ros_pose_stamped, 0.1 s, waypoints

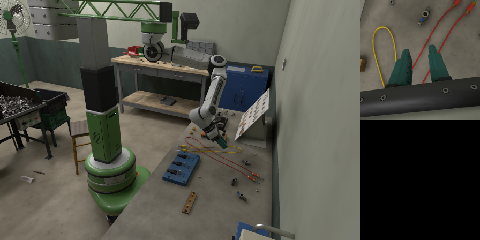R 823 -152 106, 65 20 -73, 30 -95 0, 30. Base. Camera 915 -1169 742, -29 84 -45, 94 35 5
pose: {position: {x: 0.8234, y: -0.1518, z: 0.1060}, orientation: {x: -0.920, y: -0.141, z: -0.360, w: 0.055}}
gripper: {position: 0.0305}
base: {forward: 0.0000, left: 0.0000, turn_left: 0.000}

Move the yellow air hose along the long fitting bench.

pose: {position: {x: 0.8231, y: -0.1520, z: 0.1063}, orientation: {x: -0.920, y: -0.142, z: -0.361, w: 0.055}}
base: {forward: 0.0007, left: 0.0399, turn_left: 0.000}
